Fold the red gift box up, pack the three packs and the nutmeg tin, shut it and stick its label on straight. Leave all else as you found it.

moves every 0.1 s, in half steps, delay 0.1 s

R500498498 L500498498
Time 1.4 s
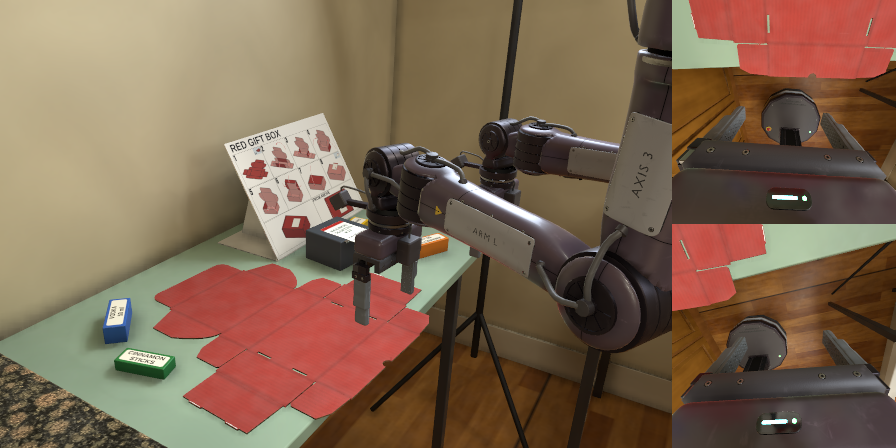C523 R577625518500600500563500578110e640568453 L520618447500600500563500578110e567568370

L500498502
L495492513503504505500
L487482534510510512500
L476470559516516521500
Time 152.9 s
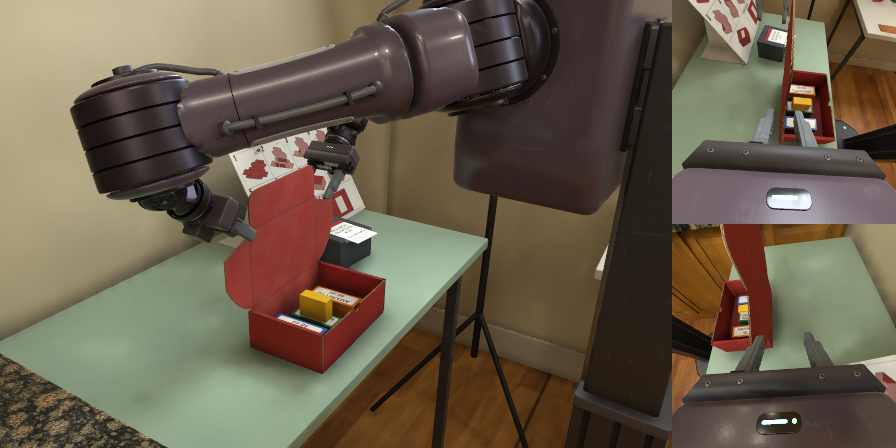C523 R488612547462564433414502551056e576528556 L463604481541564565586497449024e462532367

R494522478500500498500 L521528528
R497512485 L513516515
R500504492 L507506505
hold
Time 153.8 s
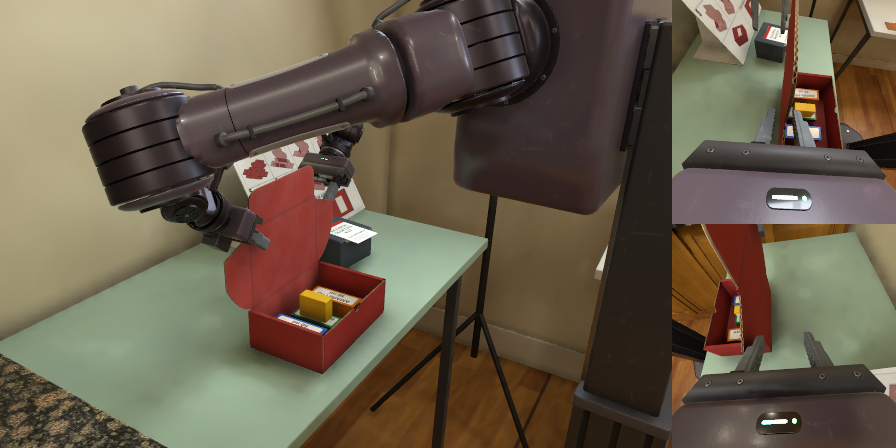C523 R486617543463564433414503551056e573531555 L467610487540564565586497450021e461537374

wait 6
L504498499
hold
R502498498
hold
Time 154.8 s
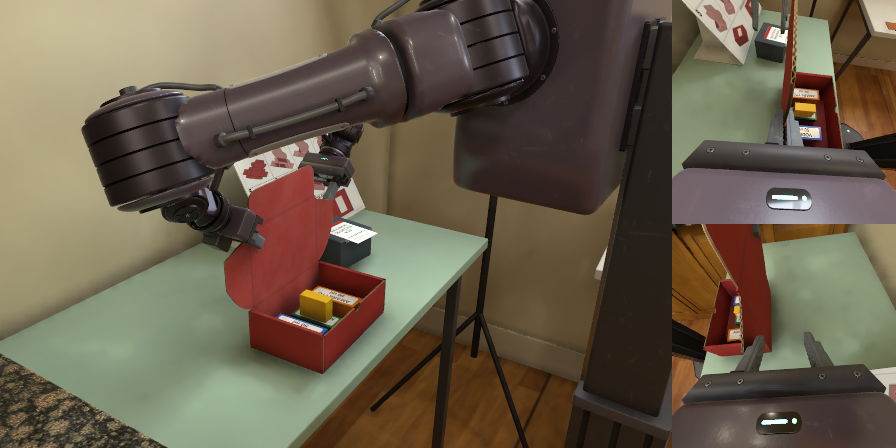C523 R485617543463564433414503551056e573531555 L467610487540564565586497450003e461537373

hold
R509498494
R519498487
R533498478
R541498469e539492511
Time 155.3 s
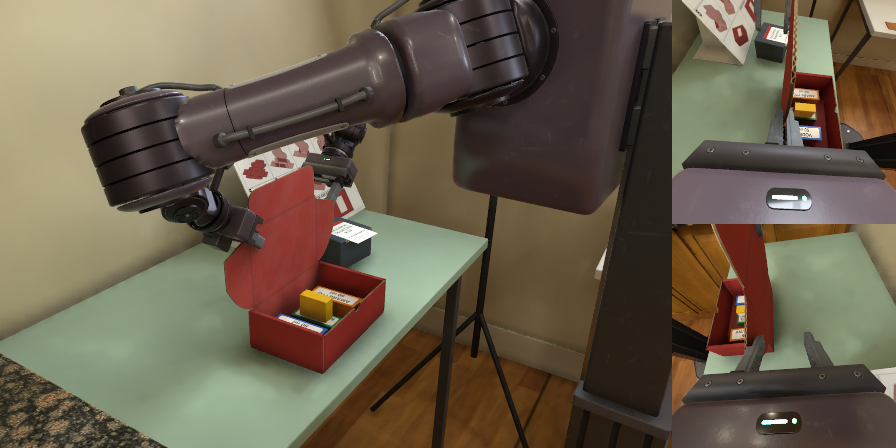C523 R488617542463564433414503551056e575531556 L467610487540564565586497450003e461537373

R537498456 L502498498500500500500
R525496446
R507496440
R493496440
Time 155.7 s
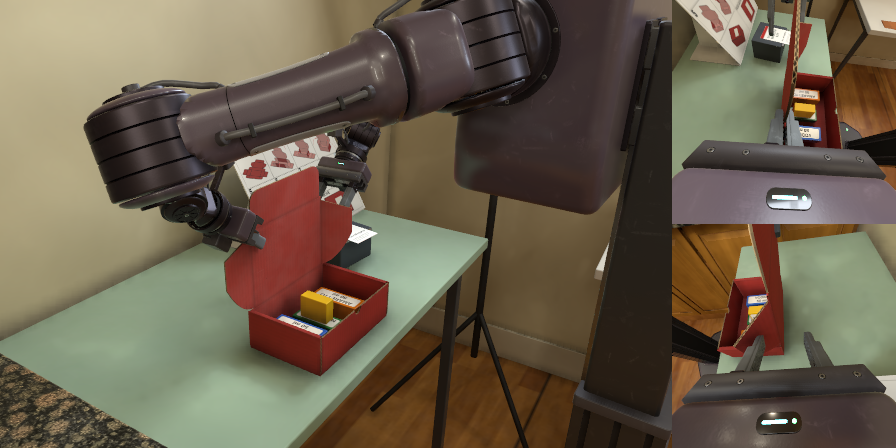C523 R494617533463565433414503551056e585530558 L467610487541564564585497448003e461537374

R484498448 L500498502
R480498457500500500480
R477498463
R478498465500500502462
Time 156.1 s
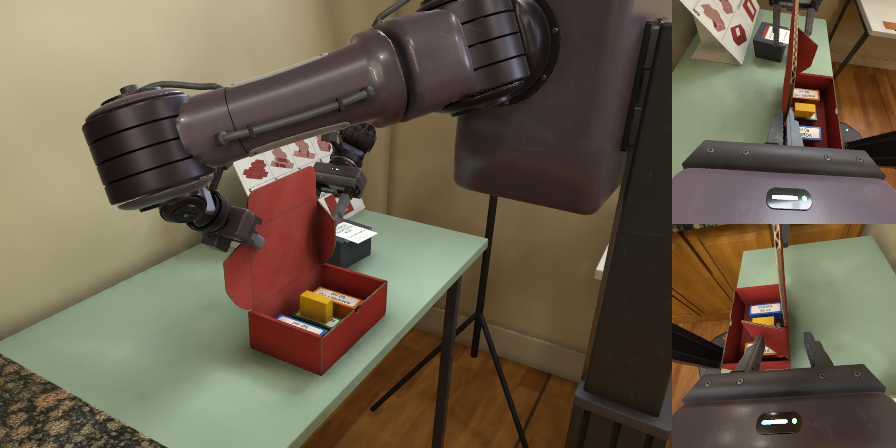C523 R491617524463565433414503551057e585532558 L467610487541564565586497449003e461537374

R484498479
R491498494500500500460
R495498503500500500460
R497498504
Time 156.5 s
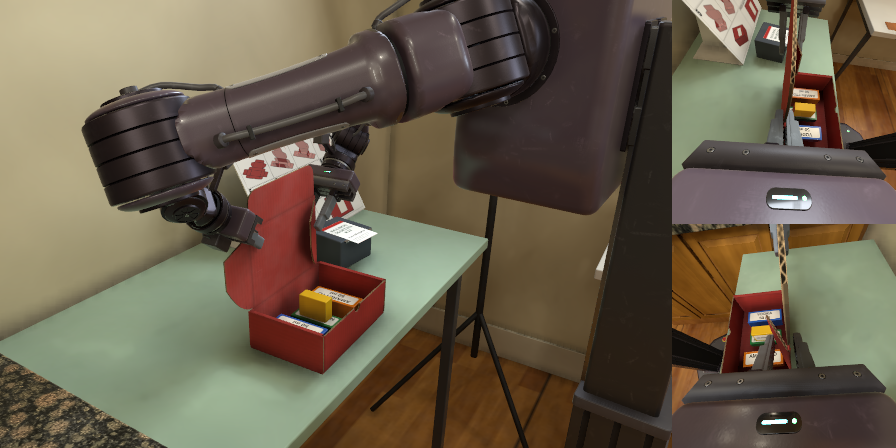C523 R488617520463565433413503550019e582533557 L467610487540564565586497450003e461537374

hold
R500498500 L502498498500500500540
L502498498500500500540
L502498498500500500540
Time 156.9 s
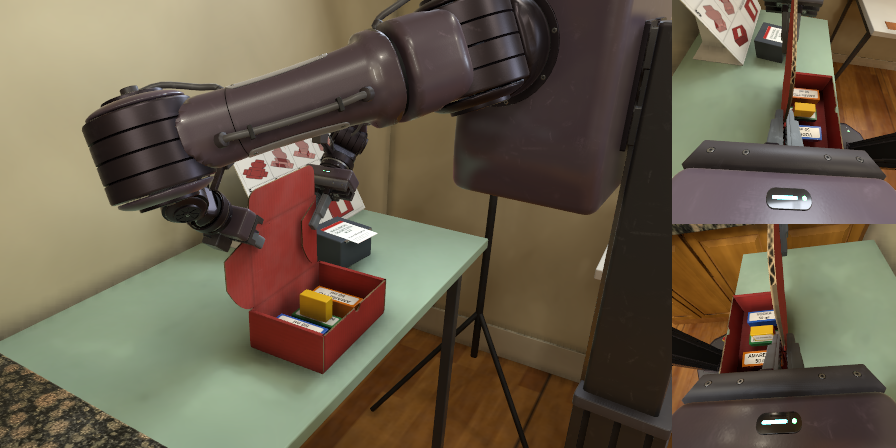C523 R487617520464564433413503549007e581533557 L467610487540564565586497450003e461537374

L502498498500500500540
L500498498500500500540
L500498498500500500528
hold
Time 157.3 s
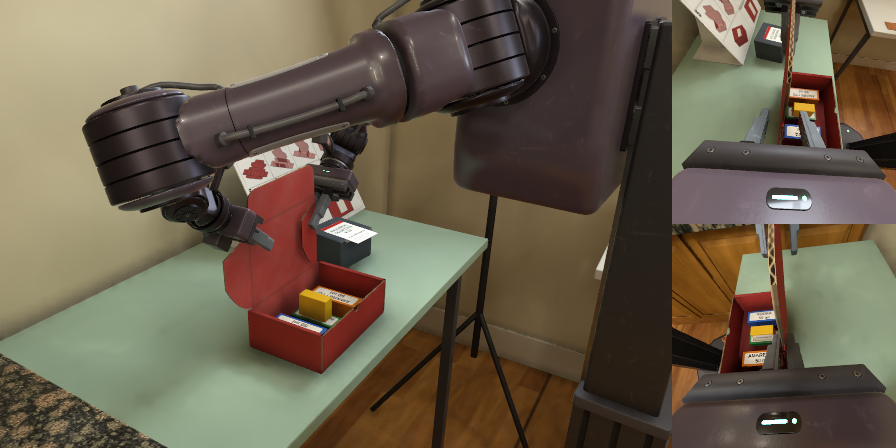C523 R487617521463564433413503550007e581533557 L467610487540564565586497450043e461537374

hold
hold
hold
hold
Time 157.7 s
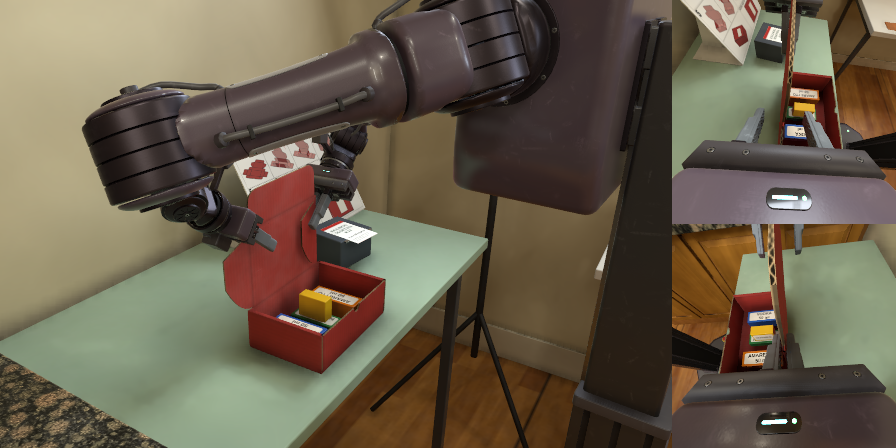C523 R487617521463564433413503550007e581533557 L467610487540564565586497450056e461537374

hold
L503498496
L500492492
L493484484
L483472470
L477460459
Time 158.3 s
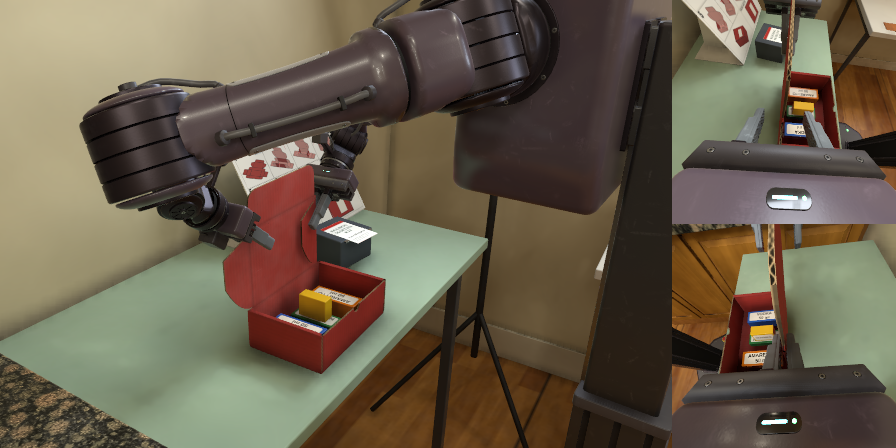C523 R487617521463564433413503550007e581533557 L465608485540564565586497450056e462536372

L467450447e504466466
L454448440e506464467
R502498498500502500500 L436468449
L421496464
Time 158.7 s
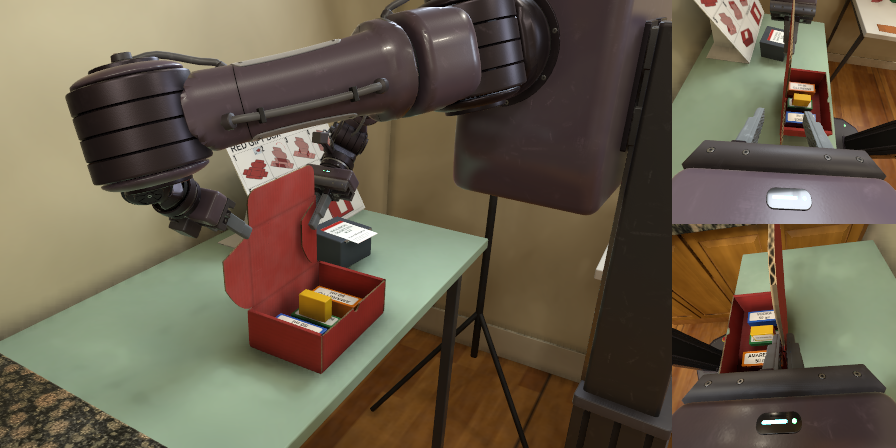C523 R487617520463564433413503550007e581533557 L456598473540564565586498450056e463529363

L432522485
L455538502
L489548516
L513552527
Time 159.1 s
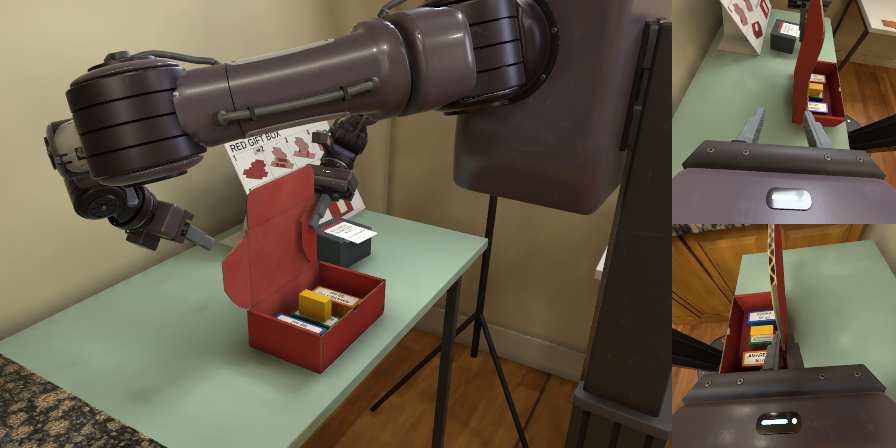C523 R487617520463564433413503550007e581533557 L443602471541564565586497449056e462529368

L523552531
L521546528
L515532519
L510518510
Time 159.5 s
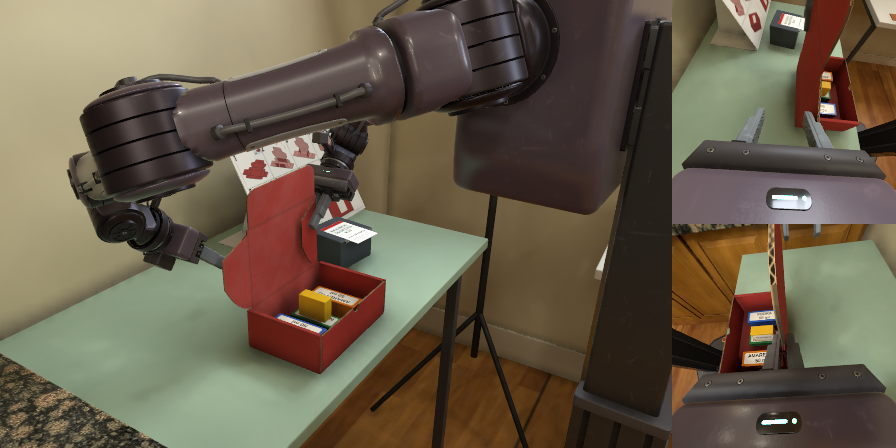C523 R487617520463564433414503550007e581533557 L447614477541564565586497449056e461535374

L507508505
L504504503
hold
hold
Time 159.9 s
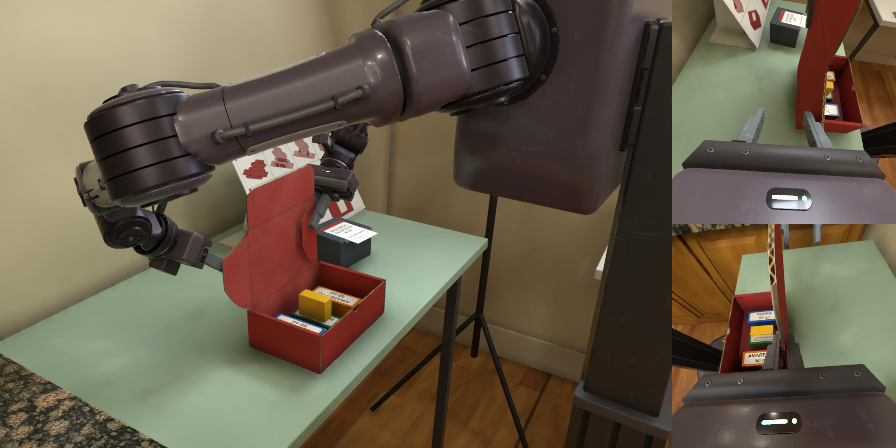C523 R487617520463564433414503550007e581533557 L448617479540564565586497450056e461537376

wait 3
R500498500
hold
L502498498
hold
hold
L509498494
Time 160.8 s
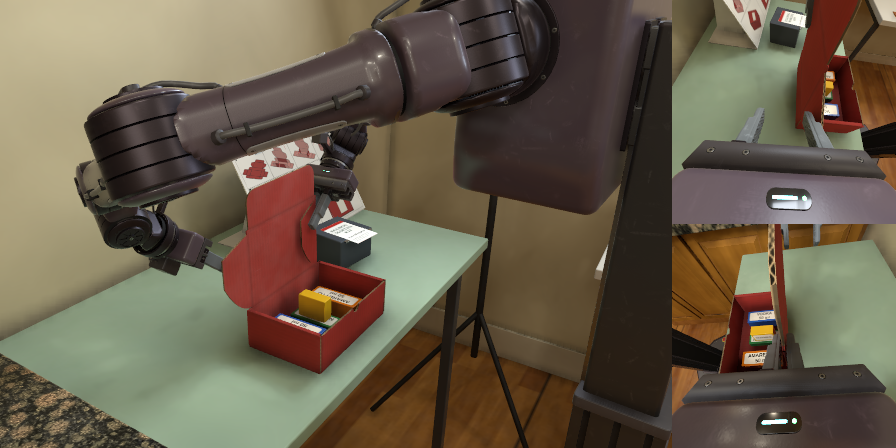C523 R487617521463564433413503550007e581533557 L448617479540564565586497450056e461537376

L521498488
L534498482498500498500
L546498482
L554498492500500500500e506498481
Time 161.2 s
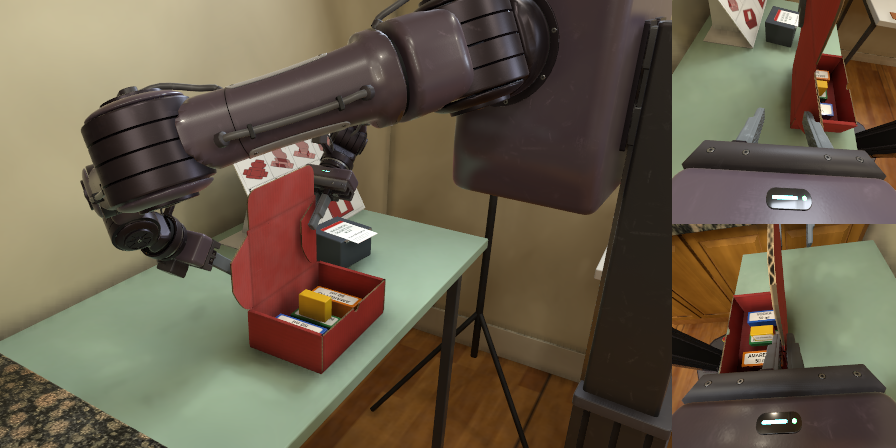C523 R487617520464564432413503549008e581533557 L452617476540564565586496450055e462537373

L560496505e502496490
L557498521e499506506
L548498534
L536498537
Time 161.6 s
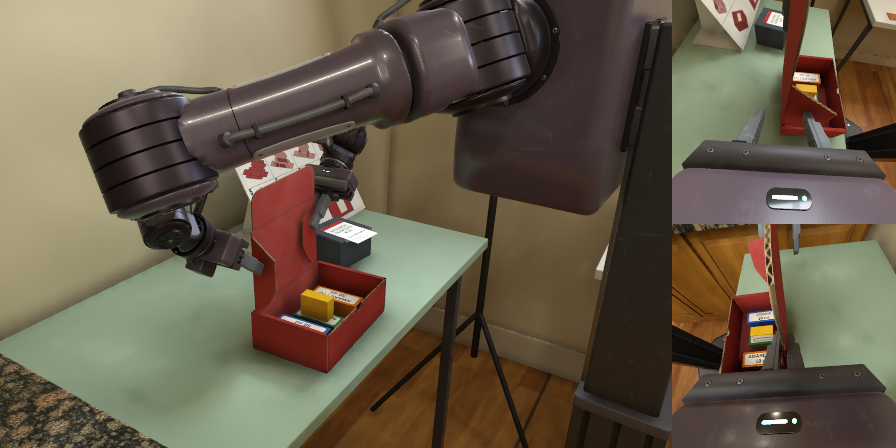C523 R487617520465564432413503548008e580533557 L463617478540565565587497450055e463536369

L525496537500500500480
L519498536
L518498534502500500462
L508498522
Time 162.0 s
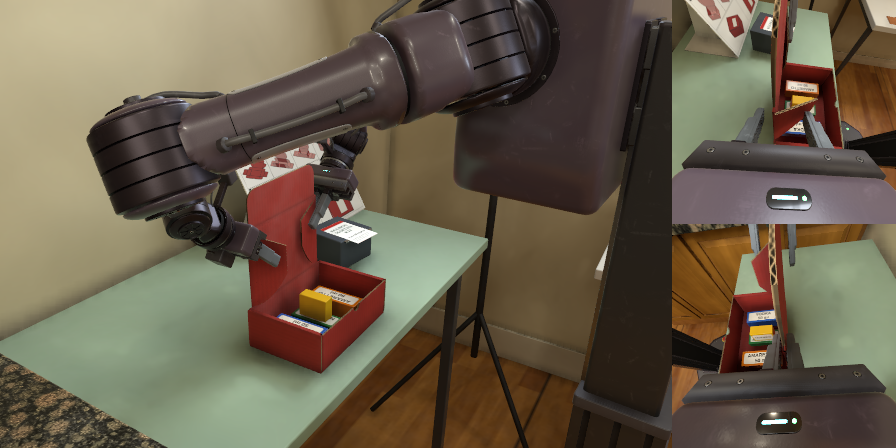C523 R487617521463564433414503550007e581533557 L469617486541565565586496450050e462539374

L500498510500500500460
L495498503500500500471
hold
L502498500
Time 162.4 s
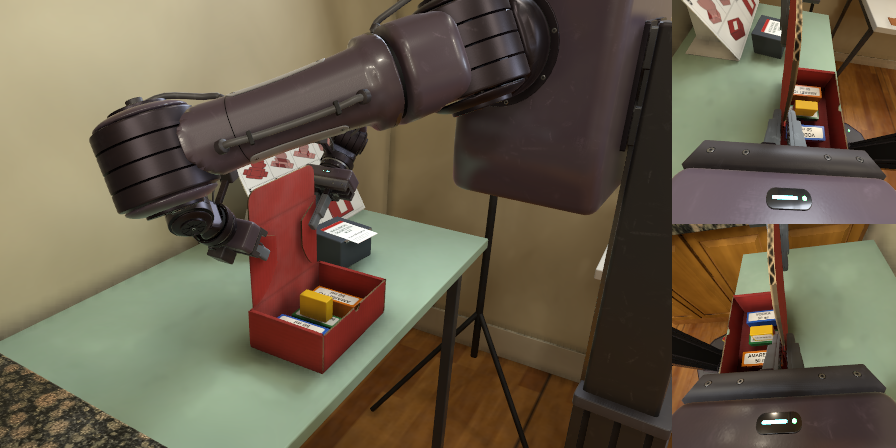C523 R487617521464564433413503549007e581533557 L468617489541565565586497449008e461540376

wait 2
L502498500500498500540
L502498500500498500540
L502498498500498500540
L502498498500498500540
L502500500500498500540
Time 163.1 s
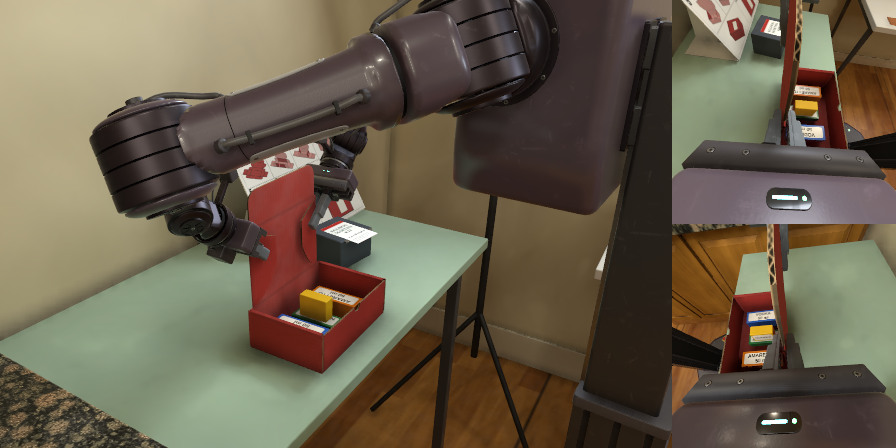C523 R487617521464564433413503550007e581533557 L468617489541565564586496449012e461539377

L500500500500498500537
hold
hold
L503498496
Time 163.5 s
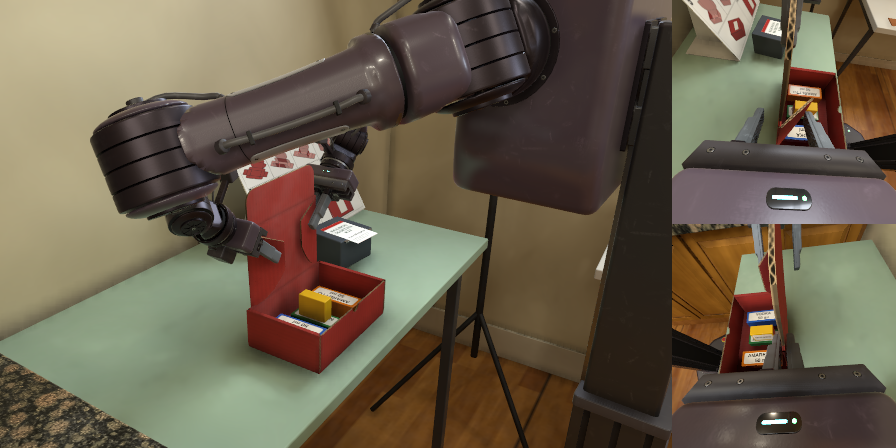C523 R487617521463564433414503550007e581533557 L468617489541565565586496450057e461540377

L507498495
L512498492
L507492487
L495482483
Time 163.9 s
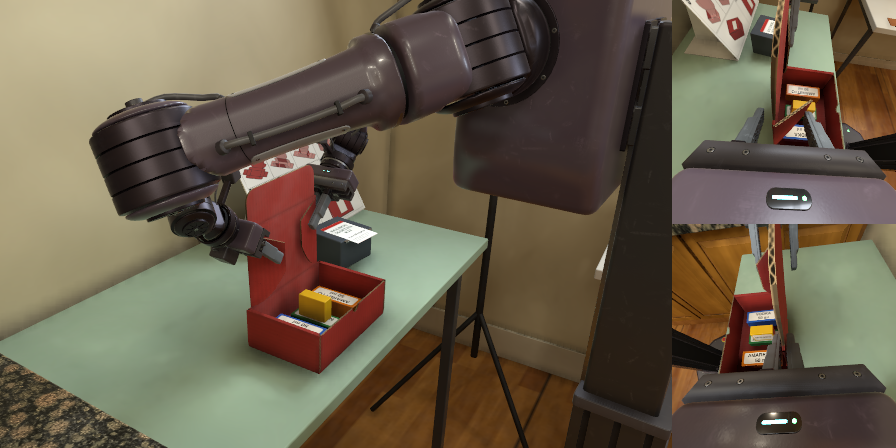C523 R487617521463564433414503550007e581533557 L470616488541565565586496450057e462540376

L483470472
L477460461
L474454454
L474452456499500504494
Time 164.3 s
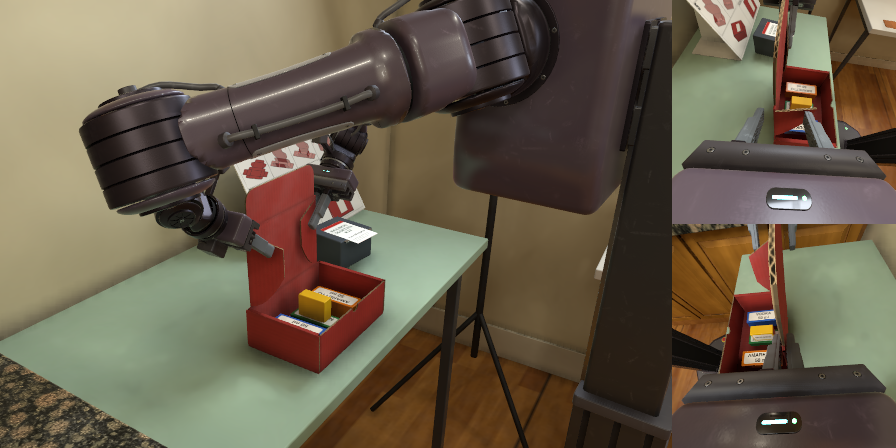C523 R487617521463564433414503550007e581533557 L465610481540565565587497450056e462536370

L474452466497496516500
L474450479495494526500
L476454489494492531500
L480458496492492533500
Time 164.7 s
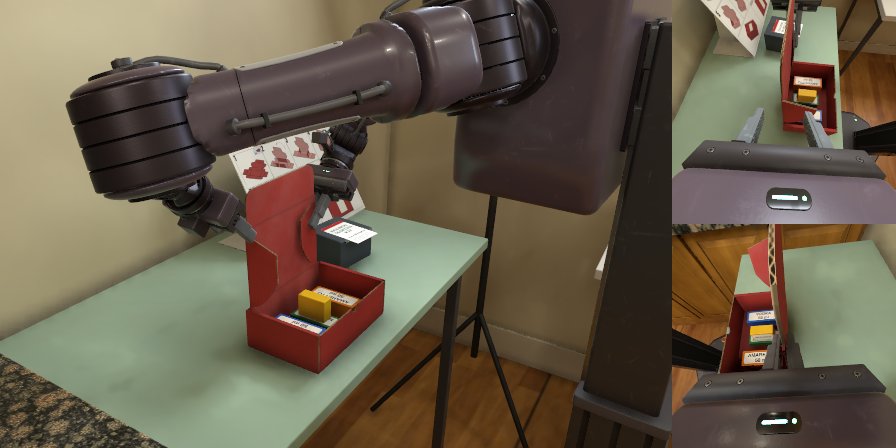C523 R487617521463564433414503550007e581533557 L459599475529571564588507453051e464530361

L485460505491492535500e495478503
L485464513493492535500e491480513
L490468520493492535500
L495470527493490535500
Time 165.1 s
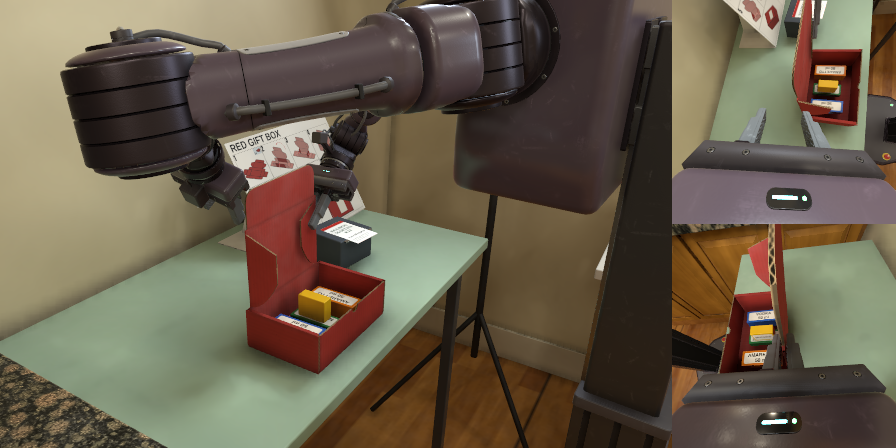C523 R487617521463564433414503550007e581533557 L455591477504579561586528457050e464525360

L497472534493490535500
L499472536493492535500
L499472538491492535500
L501474539491490535500
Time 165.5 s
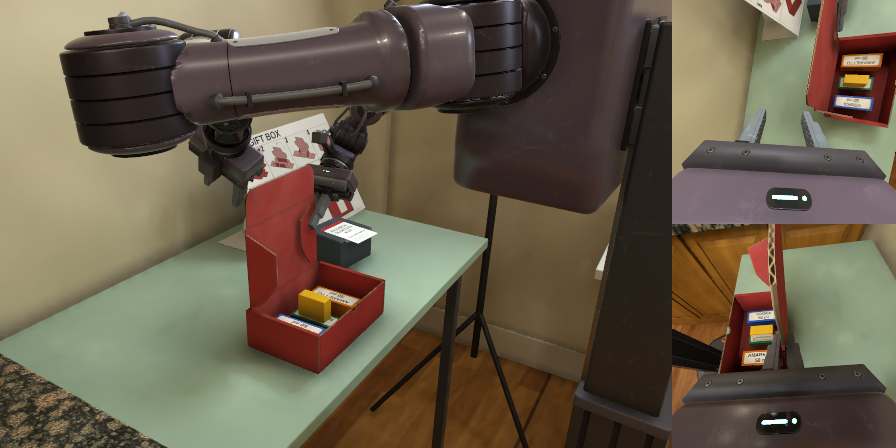C523 R487617521463564433414503550007e581533557 L454585484479580557578549461050e461523369

L502476541494490533500
L508478544494492531500e484484595
L519484550495494526500
L530492557497496518500
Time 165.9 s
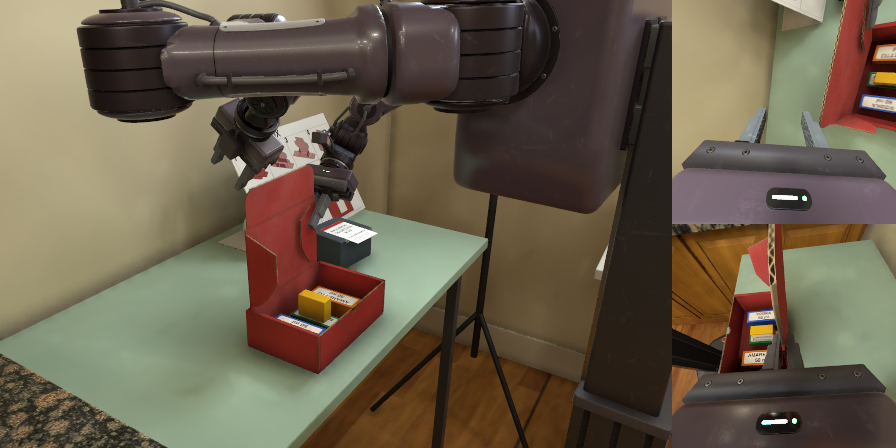C523 R487617521463564433414503550007e581533557 L455580494456574551567565463050e456520387

L536504556498496510500
L537510550499498504500
L530510534
L517504518
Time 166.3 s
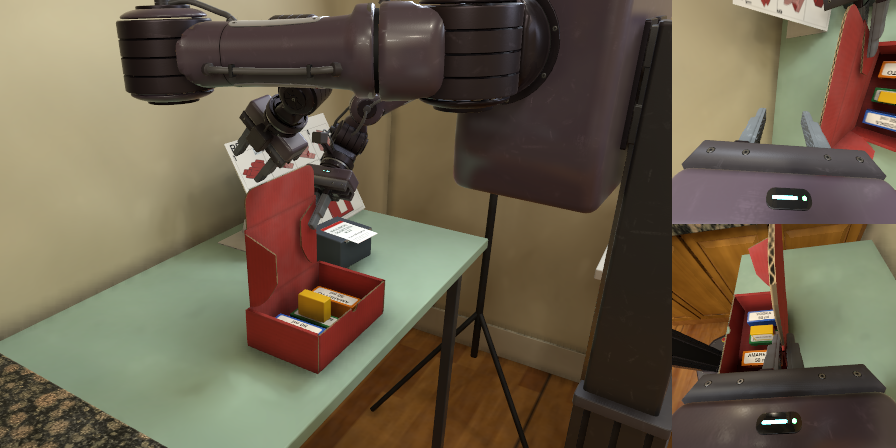C523 R487617521463564433414503550007e581533557 L462581506451572549563568463050e458521408

L509500506
L504500501
hold
hold
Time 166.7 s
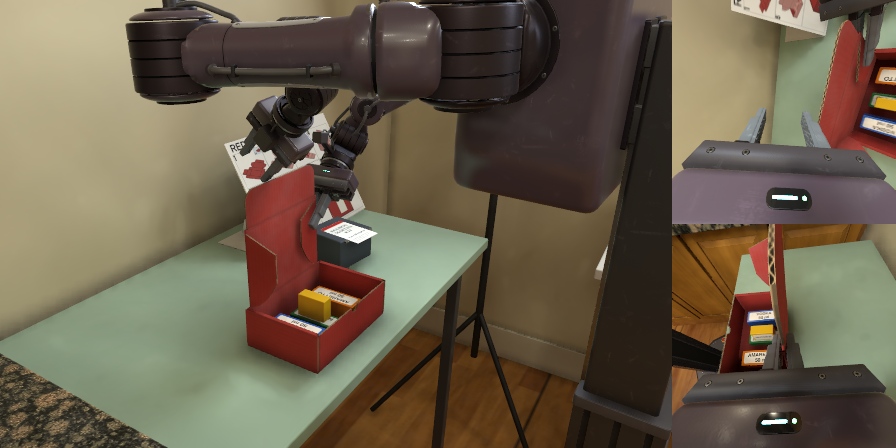C523 R487617521463564433414502550007e581533557 L464582508451572549563568463050e458521412

L503498496
hold
L503500496
L505508497500504500500
L509514496500506498500
L512510492500504498500
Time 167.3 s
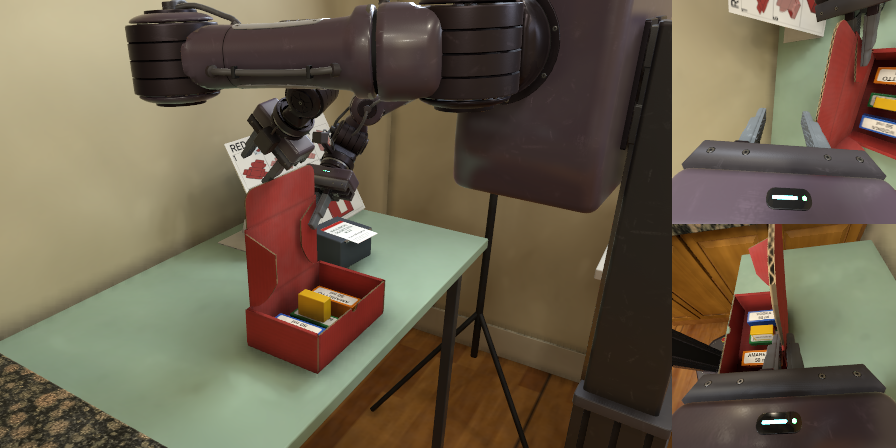C523 R487617521463564433414503550007e581533557 L464583508452572549563568462050e458522411

L514502489500502500500e500496500
L519504485
L522506482
L526510481
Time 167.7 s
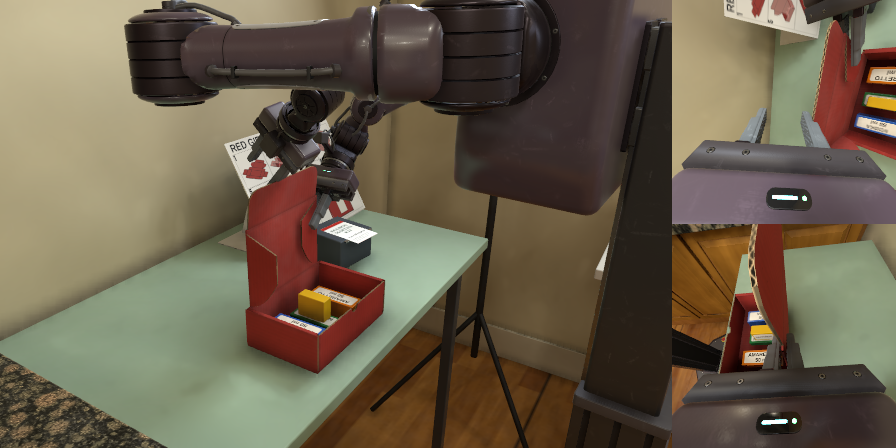C523 R487617521463564433413502550007e581533557 L468584507453572550562568461049e458522411

L528514479
L531520477
L528526479498500498500
L523530486492500488500e501498506
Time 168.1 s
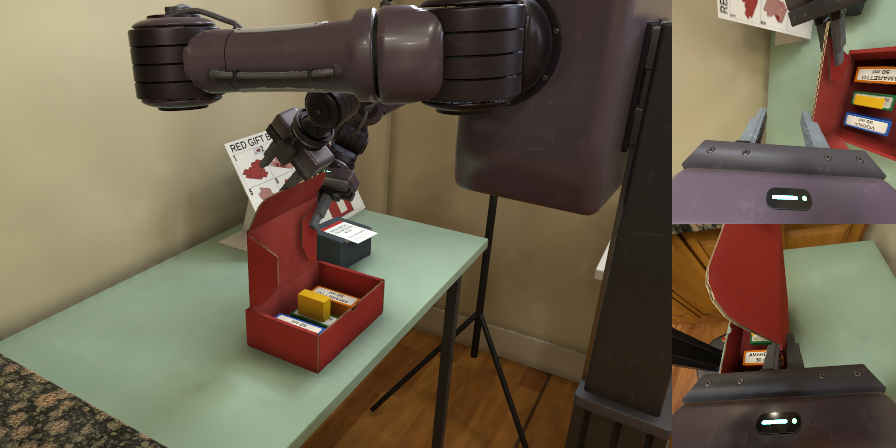C523 R487617521463564433413502550007e581533557 L473586503453572550562568461049e459523412

R498498500500502500540 L518530493486500477505e499482506
R498498500500502500540 L513530496483500472500e499486504
R498498498500502500540 L511534496483500472509
R503498496498504498540 L507536497485500473500
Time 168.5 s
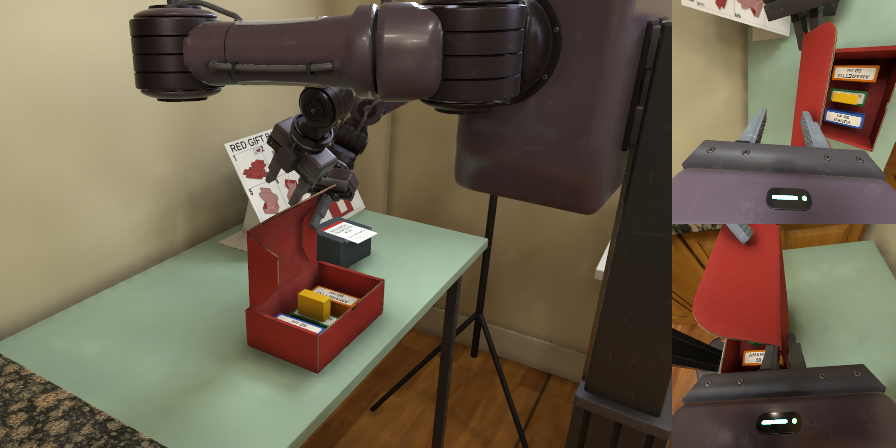C523 R487617521463564433413502550018e581533557 L476592501465584542572552455050e459521413

R509498498498506498531 L502536498485500471500
R509492504 L500536500483500472500
R512486511500502500500 L500534500485500475500
R516474523 L502522500491500484500
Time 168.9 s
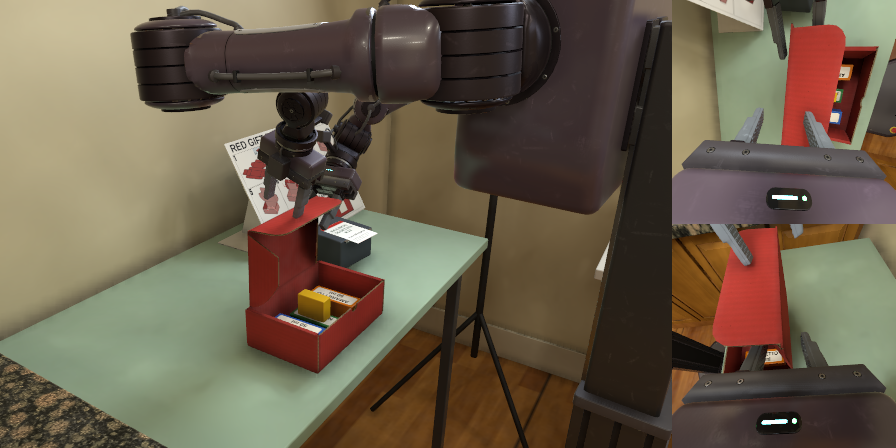C523 R488616521462564434415504553052e583533557 L477599501484594530580530449058e459524413

R522464533
R525458539 L502502498
R532462537500500500464
R544490515
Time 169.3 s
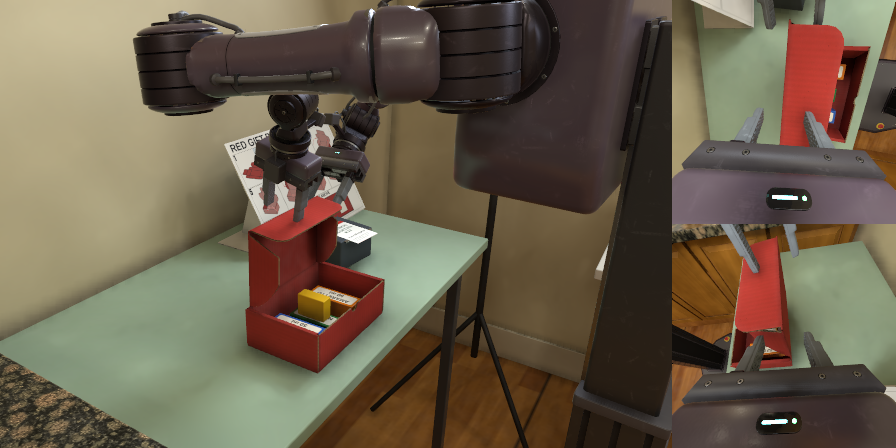C523 R493608529461564434415503553056e589529559 L477601501488595527582525448058e459525414

R555524490
R559548469502500502500
R559560458e533516498
R558564454502500502500
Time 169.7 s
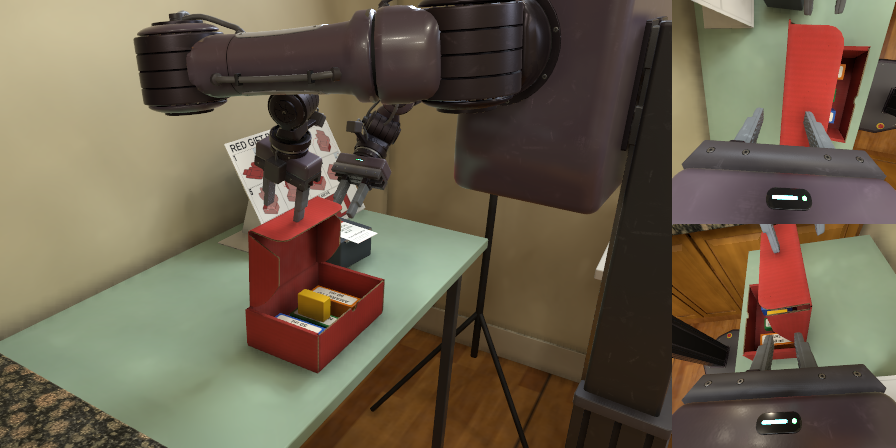C523 R505614526461564434415502553023e598529559 L477601501488595527582525448058e459525414

R558564454
R558564454502500502500
R554560453
R546550454
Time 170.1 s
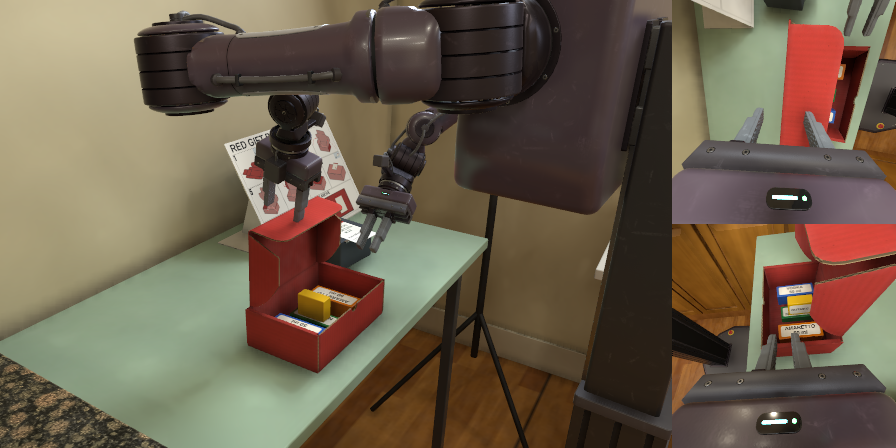C523 R517629517460564435415500553020e605533558 L477601501488595527582525448058e459525414

R533538455
R519524467
R508512477
R504504489
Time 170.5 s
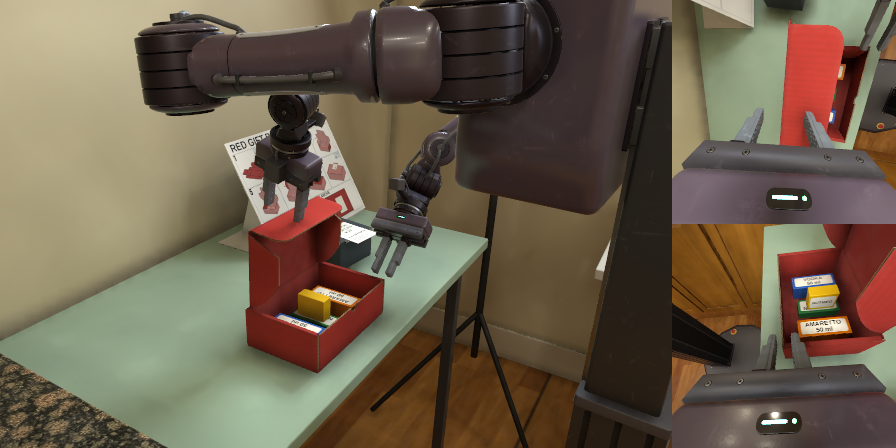C523 R524636509460564435415500553020e607537557 L477601501488595527582525448058e459525414

R503500493
hold
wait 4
R498500498
hold
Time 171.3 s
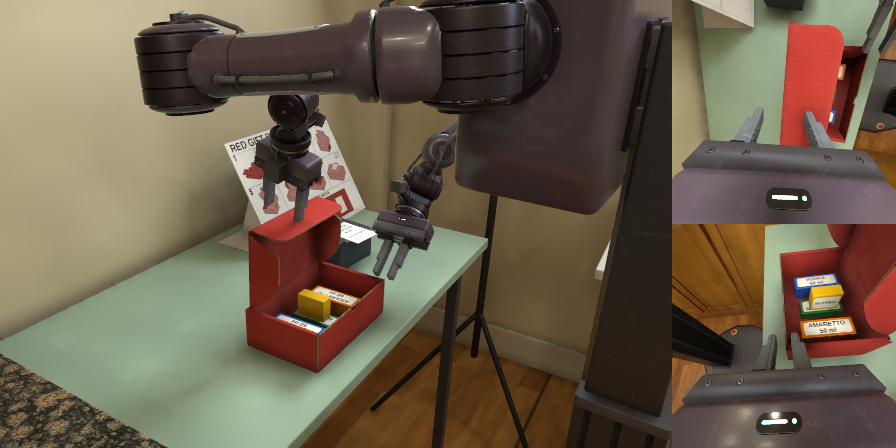C523 R524637507460564435415500553020e607537557 L477601501488595527582525448058e459525414

hold
hold
R495504495502500502500
R488510489
R485516481
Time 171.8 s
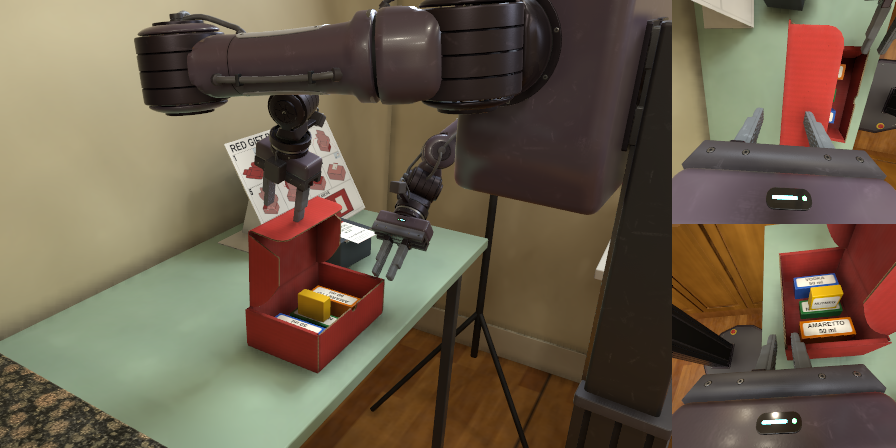C523 R523637507459564435415500553020e607538556 L477601501488595527582525448058e459525414

R484520477
R486518479
R491512484
R496506491e488502500
